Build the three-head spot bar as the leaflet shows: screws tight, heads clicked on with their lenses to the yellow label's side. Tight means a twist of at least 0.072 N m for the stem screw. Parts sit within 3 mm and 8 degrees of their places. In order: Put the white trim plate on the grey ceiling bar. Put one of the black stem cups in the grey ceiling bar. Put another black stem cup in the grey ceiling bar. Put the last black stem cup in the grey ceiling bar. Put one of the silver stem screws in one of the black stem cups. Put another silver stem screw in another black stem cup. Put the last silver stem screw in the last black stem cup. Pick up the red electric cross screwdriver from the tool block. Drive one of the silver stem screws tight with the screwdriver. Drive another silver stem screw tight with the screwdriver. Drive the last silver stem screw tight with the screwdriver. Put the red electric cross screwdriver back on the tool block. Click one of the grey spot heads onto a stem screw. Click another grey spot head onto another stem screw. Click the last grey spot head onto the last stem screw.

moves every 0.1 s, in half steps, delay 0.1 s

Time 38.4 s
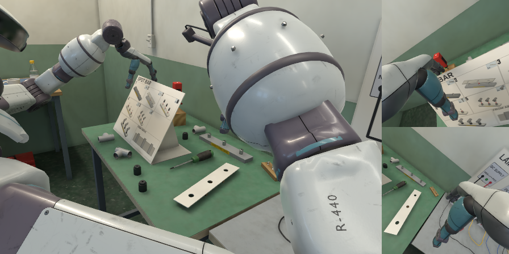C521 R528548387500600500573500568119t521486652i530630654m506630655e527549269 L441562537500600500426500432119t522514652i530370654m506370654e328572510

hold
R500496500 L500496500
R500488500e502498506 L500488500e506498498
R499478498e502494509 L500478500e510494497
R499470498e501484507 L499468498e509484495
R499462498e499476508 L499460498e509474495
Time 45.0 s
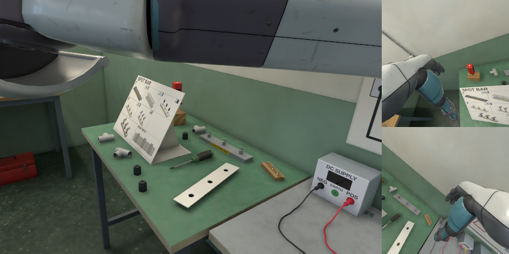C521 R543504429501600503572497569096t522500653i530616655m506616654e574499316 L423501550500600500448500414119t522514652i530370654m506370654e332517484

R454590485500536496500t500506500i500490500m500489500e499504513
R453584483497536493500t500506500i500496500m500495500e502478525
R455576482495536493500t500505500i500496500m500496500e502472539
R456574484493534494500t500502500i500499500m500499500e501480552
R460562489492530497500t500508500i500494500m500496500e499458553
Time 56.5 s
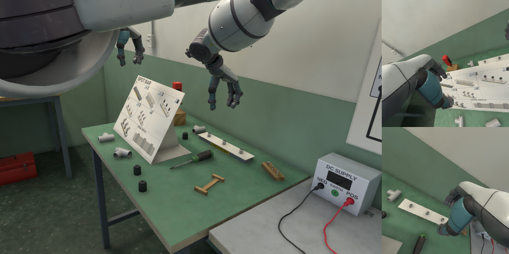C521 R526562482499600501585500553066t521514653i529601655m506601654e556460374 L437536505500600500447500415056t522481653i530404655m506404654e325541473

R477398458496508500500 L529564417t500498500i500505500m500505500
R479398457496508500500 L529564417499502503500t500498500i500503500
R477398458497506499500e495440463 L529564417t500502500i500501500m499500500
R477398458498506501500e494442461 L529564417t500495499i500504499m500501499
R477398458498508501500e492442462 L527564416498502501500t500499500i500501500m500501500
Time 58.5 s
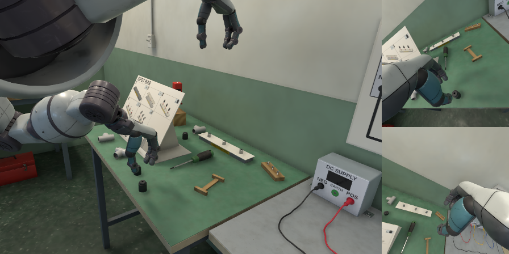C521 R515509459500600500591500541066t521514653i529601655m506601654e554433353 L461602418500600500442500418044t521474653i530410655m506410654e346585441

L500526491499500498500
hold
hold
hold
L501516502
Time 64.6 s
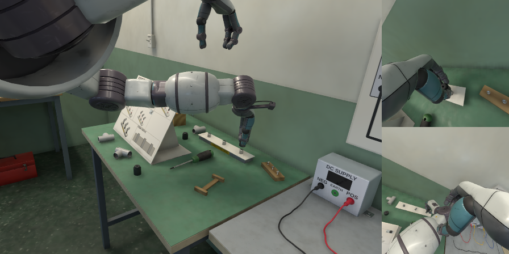C521 R515509459500600500591500541066t521514653i529601655m506601654e554433353 L553602478500600500473500404018t522463653i530425654m506423654e430550451

L496518500500500496500e487500510
L496520500498500496500e489498509
L498518501e495494509
L500516500e499490507
L500518500e499490507
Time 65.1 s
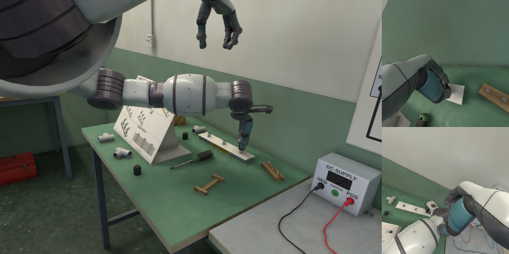C521 R515509459500600500591500541066t521514653i529601655m506601654e554433353 L553607477502600500473501404017t522461653i530425654m505423654e428549453

L500518500e501490506
L499516503e501492506
L499508503e500496504
Le498498501
L500500500
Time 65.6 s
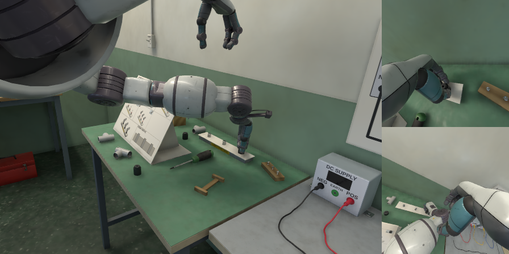C521 R515509459500600500591500541066t521514653i529601655m506601654e554433353 L553610477502600500473500404017t522462653i530425654m505423654e428547454

hold
Lt500494499
Lt500498500i500502500m500501500
Lt500501500i500499500m500499500
hold
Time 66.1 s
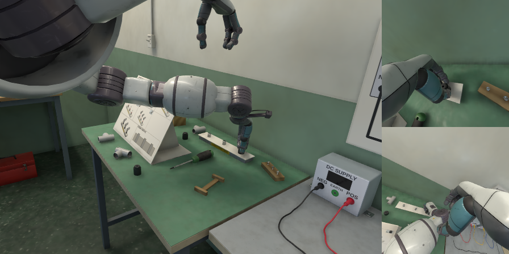C521 R515509459500600500591500541066t521514653i529601655m506601654e554433353 L553610477502600500473500404018t522462653i530425655m505423654e428547454

Li500499500m500499500
Lt500501500i500499500m500499500
Lt500502500i500498500m500498500
Lt500506500i500493500m500494500
Li500492500
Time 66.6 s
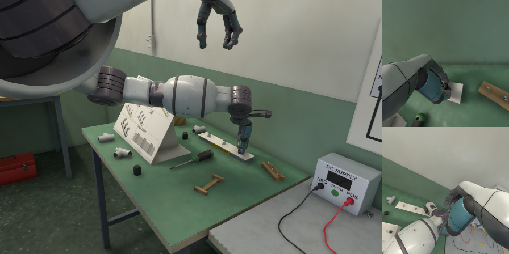C521 R515509459500600500591500541066t521514653i529601655m506601654e554433353 L553610477502600500473500404023t522464653i530422655m505420654e428547454

hold
hold
hold
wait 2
R531500480 L500474500e500470520
R562500462 L497448499t500502500i499498500m501498500e497454532
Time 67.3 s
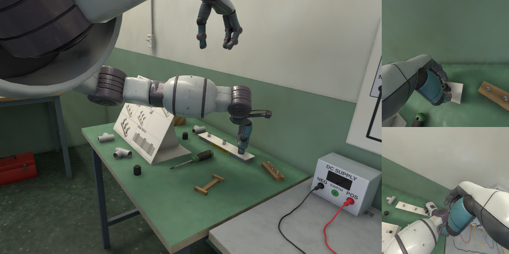C521 R515509459500600500591500542066t521514653i529601655m506601654e555433351 L553610477502600500473500404033t522469653i530415655m505415654e428545456

R587498445 L483436490t500505500i499495500m501494500e480466535
R595502439 L459452472e462490532
R598502440 L431472462i500497500e443508534
R595498443 L415488454e431518532
R593500444 L405506452499502503500e427528527
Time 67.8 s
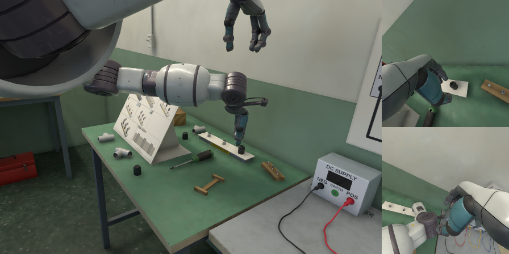C521 R540509444499600500591500542066t521514653i529601655m506601654e564442326 L542598471503600501473501404043t522474653i529410655m506410654e416543465

R593500442 L406508449e429526522
R590500446e520558421 L407508447e432524519
R581498450e516558432 L407508447500500504500e435522515
R562504462 L406508449e438522512
R540498476 L407502451e437518510
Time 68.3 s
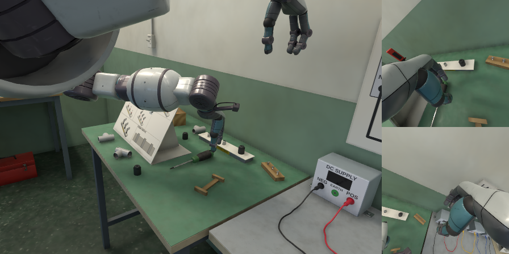C521 R563509430499600500591501541066t521514653i529601655m506601654e568455306 L517600457502600501472502404044t522474653i530410655m506409654e397549470

R518498490 L401502454e435516511
L398502457e434514509
L399500463e432512508
R500500500 L400496470499498503500e428506510
L395498474e423504508
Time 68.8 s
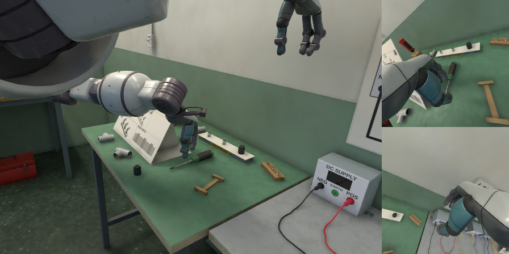C521 R566509428500600500591500541066t521514653i529601655m506601654e569456304 L491599446502600501472502404044t522474653i530410655m506409654e378553472

L393498479e415502506
L394500487e411498506
L394506492497500503500e408494503
L402516495e408494499
L416522497499498503500e417494495
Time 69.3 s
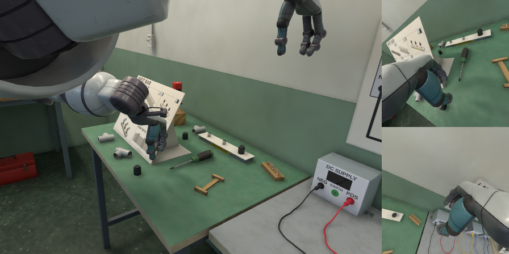C521 R566509428500600500591500541066t521514653i529601655m506601654e569456304 L463599441501600500472501404044t522474653i530410655m506409654e353552473

L443532499499498503500
L470534500
L487524501
hold
hold
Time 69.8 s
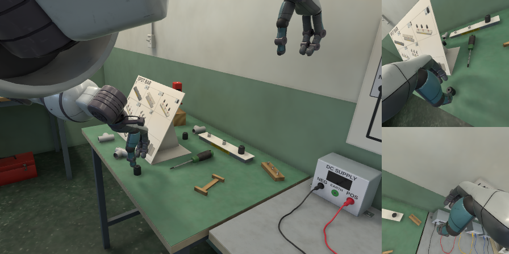C521 R566509428500600500591500541066t521514653i529601655m506601654e569456304 L452606441500600500473500404044t522474653i530410655m506409654e344553471

hold
L500516500
L500530500
L500534500
L501528502e498504496
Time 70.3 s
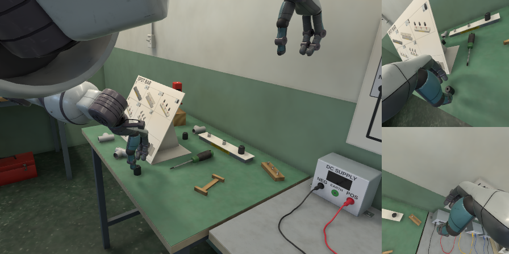C521 R566509428500600500591500541066t521514653i529601655m506601654e569456304 L452610441500600500473500404044t522474653i530410655m506409654e343555470

L500526500e499502498
L500524500
hold
L500504500
hold
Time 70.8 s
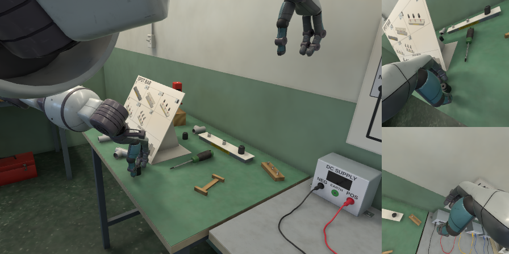C521 R566509428500600500591500541066t521514653i529601655m506601654e569456304 L453616441500600500473500404044t522474653i530410655m506409654e343556470

Lt500497500i500504500m500503500
Lt500493500i500507500m500507500
Lt500490500i500510500m500510500
Lt500489500i500511500m500511500
Lt500496500i500505500m500505500
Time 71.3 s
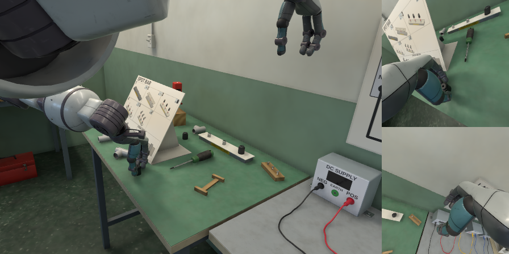C521 R566509428500600500591500541066t521514653i529601655m506601654e569456304 L453616441500600500473500404024t522464653i530420655m506419654e343556469

Lt499498500i500504500m500504500
Lt500499499i500503499m500501499
Lt501490497i500508497m500503498
Lt502482495i500512496m500505498
Lt501485496i500509497m500504499
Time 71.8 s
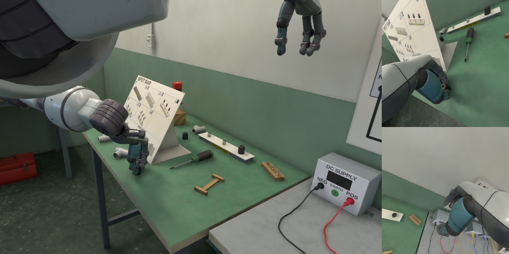C521 R566509428500600500591500541066t521514653i529601655m506601654e569456304 L453616441500600500473500404018t522462652i530424654m506423653e343556469

Lt501487497i500508498
Lt501489497
hold
Lt501491497i499507498m500503499
Lt501491498i499506498
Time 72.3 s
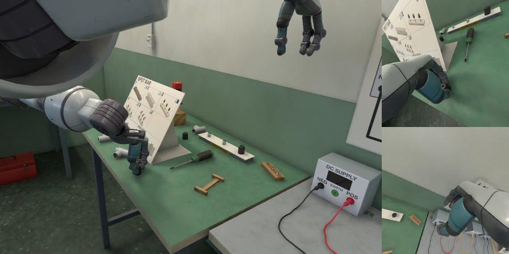C521 R566509428500600500591500541066t521514653i529601655m506601654e569456304 L453616441500600500473500404017t522461652i530424654m506423654e343556469

L501484502500498500500t501492498m500502499
L503456501502496499500
L521438504509492500500t501492498e544494511
L550438509516488502500t501491498e588500512
L562452512519486503500t501490497i500507498e600502509
